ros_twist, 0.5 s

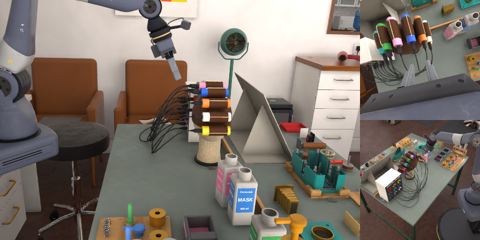R 410 -399 336, 26 -29 -92, -74 -67 0, 30. Base. Camera -439 -1042 545, 76 56 -32, 60 -80 4

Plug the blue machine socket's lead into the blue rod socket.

twist: {linear: {x: -0.111, y: 0.076, z: 0.045}, angular: {x: 0.00, y: 0.00, z: 0.00}}
gripper: {position: 0.030}
cmd_vel: {linear: {x: 0.000, y: 0.000}, angular: {z: 0.000}}
